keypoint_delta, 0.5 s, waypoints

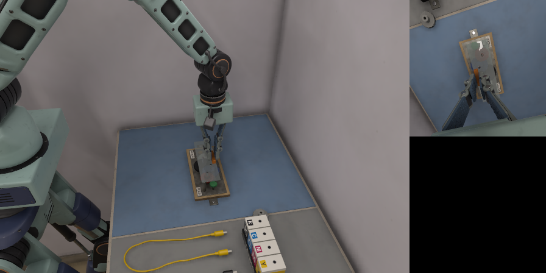R 13 610 656, 0 100 0, -99 0 -16, 9. Camera 1515, -1 64 77, 100 2 0

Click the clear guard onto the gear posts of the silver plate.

R500507501491499498508499501
